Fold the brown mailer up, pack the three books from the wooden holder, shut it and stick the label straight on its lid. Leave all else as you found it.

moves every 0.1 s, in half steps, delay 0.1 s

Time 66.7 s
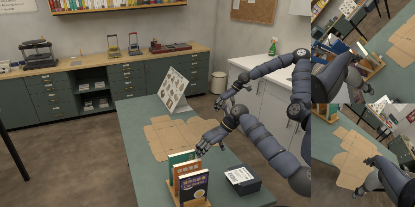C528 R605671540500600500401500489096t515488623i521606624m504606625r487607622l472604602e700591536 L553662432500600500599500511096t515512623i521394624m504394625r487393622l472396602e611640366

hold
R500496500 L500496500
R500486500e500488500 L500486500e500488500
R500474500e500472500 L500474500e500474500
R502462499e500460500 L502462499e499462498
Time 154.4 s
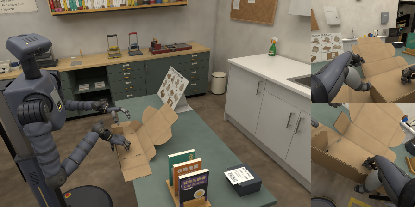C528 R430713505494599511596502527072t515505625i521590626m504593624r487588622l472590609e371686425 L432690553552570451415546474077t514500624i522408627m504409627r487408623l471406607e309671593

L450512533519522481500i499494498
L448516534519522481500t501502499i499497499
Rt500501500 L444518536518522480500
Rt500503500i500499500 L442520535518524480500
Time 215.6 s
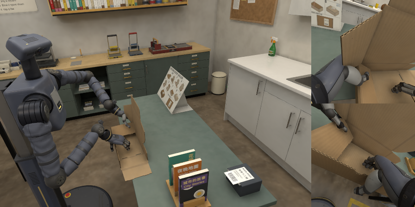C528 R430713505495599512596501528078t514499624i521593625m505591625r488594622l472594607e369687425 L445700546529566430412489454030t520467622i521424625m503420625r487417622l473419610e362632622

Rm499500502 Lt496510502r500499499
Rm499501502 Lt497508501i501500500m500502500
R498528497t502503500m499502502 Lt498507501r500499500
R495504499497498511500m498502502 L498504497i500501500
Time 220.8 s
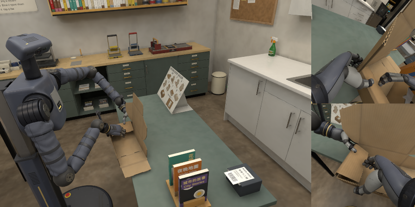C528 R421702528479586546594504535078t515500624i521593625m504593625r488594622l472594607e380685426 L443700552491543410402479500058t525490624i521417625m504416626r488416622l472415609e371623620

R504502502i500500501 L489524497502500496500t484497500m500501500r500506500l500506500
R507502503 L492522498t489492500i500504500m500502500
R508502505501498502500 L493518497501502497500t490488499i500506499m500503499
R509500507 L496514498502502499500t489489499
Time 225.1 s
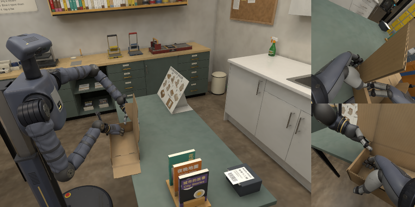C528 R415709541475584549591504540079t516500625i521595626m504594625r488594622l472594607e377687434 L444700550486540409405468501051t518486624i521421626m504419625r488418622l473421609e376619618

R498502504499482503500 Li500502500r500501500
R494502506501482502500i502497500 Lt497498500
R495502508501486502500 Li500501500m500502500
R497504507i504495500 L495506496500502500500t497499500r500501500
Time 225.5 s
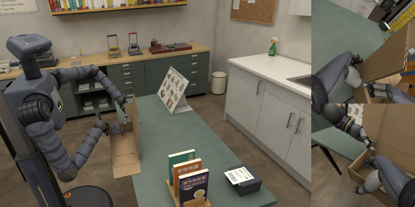C528 R414708541471584546587503549079t516501625i518596625m504593625r488594622l472594607e381686433 L444700550486540409405468501051t518486624i521421626m504419625r488418622l473421609e376619618

Rt497501500i504496500 L494506494501502495500
L492508495503500489500t497499500
Ri505495501 L492512495502500485500
Rt497502500 L491514493504502484500t496498500
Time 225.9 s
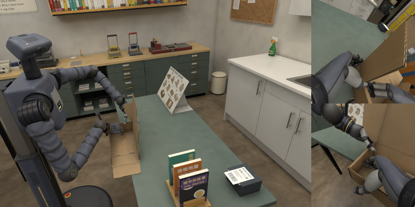C528 R414708541471584545587504549079t516500624i518595624m504593625r488594622l472594607e382686433 L443700550488542410404473500051t520486625i521421626m504419625r488418622l472421609e374620619

L490516495504502484500
Ri506495501 L489516493504500484500
Rt497502500
Ri507495501 L492516495501498495500
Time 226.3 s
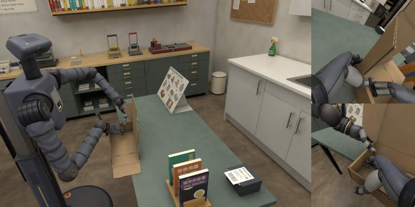C528 R414709541471584545587504549078t515500624i518594625m504594625r488594622l472594607e382686433 L443700550491545411401483501050t526485624i521420626m504420625r488419622l472421609e371624620

Lt489500500i500501500
Ri507495501
hold
Ri507495501 L493516497
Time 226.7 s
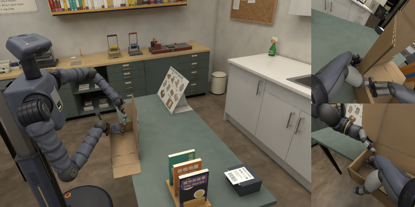C528 R414709541471584545587504549078t515500624i520593625m504594625r488594622l472594607e382686433 L443700550492545411401484500051t527485624i521420626m504420625r488419622l472421609e370624620

hold
Rt496502500
Ri507496501
hold
L496512498496500509500
L499508498495500522500
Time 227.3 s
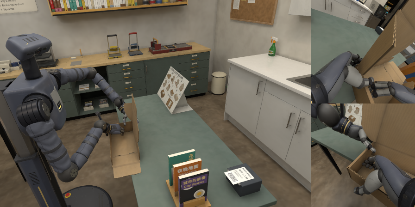C528 R415709541471585545587504548078t515500624i521592626m504594625r488594622l472594607e382686433 L443700550492545411401483500051t527486624i521420626m504420625r488419622l472421609e370625620

Ri505498501 L503504498493500527500t490496500i500503500
Rt498502501i504500501 L503502498495502526500t493492499i500505499m500503499r500501500
R497502507504488502500i504501500 L501502497497502518500t495489499i500506499m500505499
R495502508502484503500i503502500 Lt497491499r500501500
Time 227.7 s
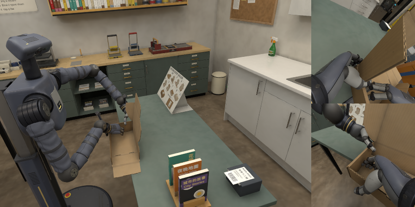C528 R414709541470584545587504550077t514500624i523590627m504593625r488594622l472594607e382686433 L444700550485540409406466501050t518484624i521421625m504419625r488418622l473420609e376619618

R493502509501482502500t498503500i503503499 Lt498497500i500503500m500503500
R492502507501480502500t498504500i503503500 L496502493t498501500i500501500
R492502507504480502500 Lt498502500m500501500
R491502508504482502500i503502500 Lt498502500i501500500
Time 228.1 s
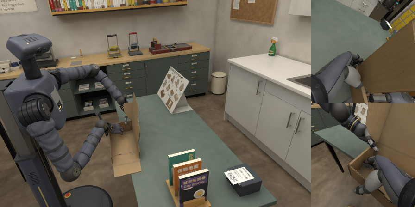C528 R413709542467585542582504557077t515501625i521592626m504594625r488594622l472594607e385685432 L444700551484539409407464501046t516482624i521422625m504420625r488418622l472420609e377618617

R493502509502486503500t498502500i504502499 Lt499502500
R497502507t498501500 L496502493500502500500
L496504493501502490500i499500500
Ri504502500 L495508491503500482500t500501500
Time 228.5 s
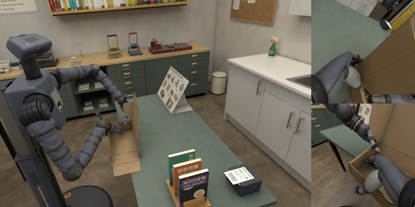C528 R412709542464584540579504561077t515501624i521593625m504594625r488594622l472594607e388684432 L444700551484540410406466501049t515484624i522422625m504419625r488418622l472420609e377618617

L493512492504500479500
Ri504502500 L492514495504500476500
Rt498501500 L492516498506500475500
L493518500504500476500
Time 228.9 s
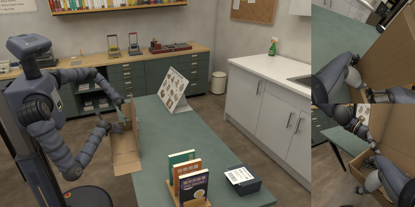C528 R412709542464584540579505561077t515501625i521593625m504594625r488594622l472594607e388684432 L443701550491544411402481501050t521486624i521421625m504420625r488418622l472421609e372624619

Rt498500500 L494518501502500485500
hold
hold
hold
hold
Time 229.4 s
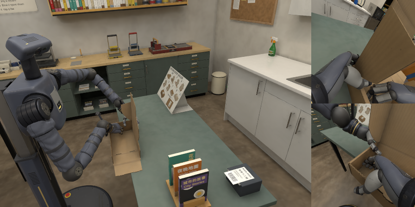C528 R412709542463584540578505562078t515500624i521593625m504594625r488594622l472594607e388684432 L443702549494547412401489501050t524486624i520421625m504421625r488418622l472421609e369627620

R499500505 L492518502
R496500505 L494520501
L495522503
Ri503501501 L495524503
L493524504t490498500
R497500507t500500499 L493524504i500502500
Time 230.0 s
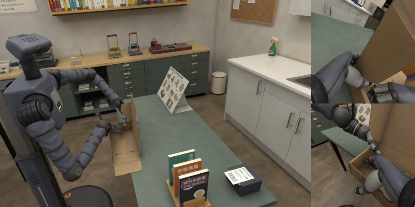C528 R412709542463584540578505562078t514501624i521594626m504594625r488594622l472594607e388684432 L443702549494547412401488500050t526486624i521421625m504421625r488418622l472421609e369627620

Ri503500500 L493524504t489497500
Rt501500500
hold
Li500501500
Lt489498500
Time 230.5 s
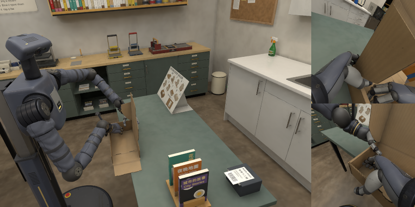C528 R412709542463584541578504562078t515500624i521594626m504594625r488594622l472594607e388684432 L443702549494548412401488500050t527486624i521421625m504421625r488418622l472421609e369627620

Ri502499499
Lt488499500
hold
Ri502500500
R499502503 L495520503
L495516503
R498500501t501500501i501500501 L495514503t488498500
R500500500 L495510503
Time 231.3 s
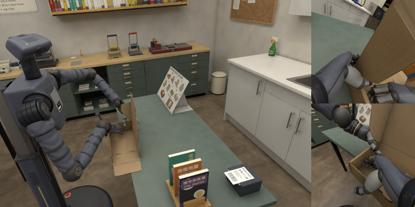C528 R412709542463584541578504562078t515500624i522593625m504594625r488594622l472594607e388684431 L443702549494548412401488500050t526486624i521421625m504421625r488418622l472421609e369627620

Re509498495 L495508503
L495506503
Rt499500499 L495504503t491500500i500501500
Ri499500500 L497502502
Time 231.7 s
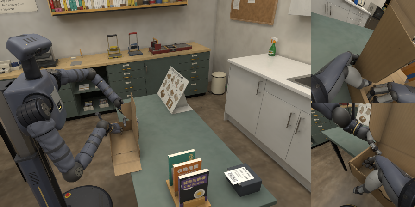C528 R412709542463583541578504563078t516500625i522593626m504594625r488594622l472594607e389684431 L443701549494547412401488500049t523485624i520421625m504421625r488418622l472421609e368627620

L497500502
Rt499500500 L497500502i501501500
Rt499501500 L497500502
Lt495501500
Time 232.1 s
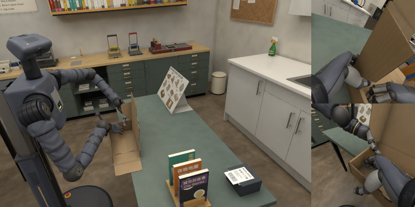C528 R412709542462583540578505563078t515500624i521593626m504594625r488594622l472594607e389684431 L443701550495547412401489500049t520485624i521420625m504421625r488418622l472421609e368627621

L498502501
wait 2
L498500501
R499502503
L500498500
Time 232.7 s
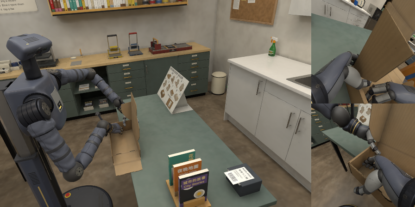C528 R412709542462583540578504563078t515501624i521593626m504594625r488594622l472594607e389684431 L443700550495547412401489500050t518485624i521420625m504421625r488418622l472421609e367627621

L500496500t497500500
R500500500 L500496500
L499496498
L499494498t498499500
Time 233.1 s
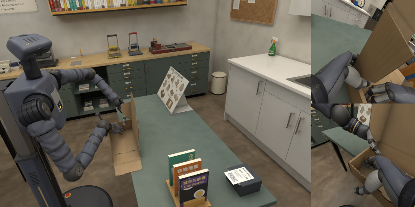C528 R412709542462583540578504563078t515500624i521593626m504594625r488594622l472594607e389684431 L443700550495547412401490500050t517486624i521420625m504421625r488418622l472421609e367626621

Rt500500501 L500494500
hold
hold
hold
